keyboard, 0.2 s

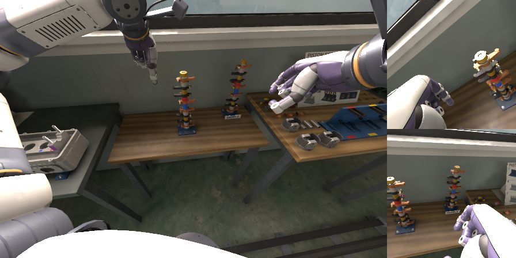R 178 172 260, -46 87 19, 38 0 92, 28, tips 16 17 106, 16 76 107, 6 44 74, -10 40 66, -21 39 60. L -129 187 423, -1 100 -1, 19 0 -98, 27, tips 16 -18 124, 15 -76 125, 7 -44 74, -10 -40 66, -22 -39 59. Base. Head 12 46. Camera 584, 0 72 69, 100 0 0

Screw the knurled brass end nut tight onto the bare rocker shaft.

esc
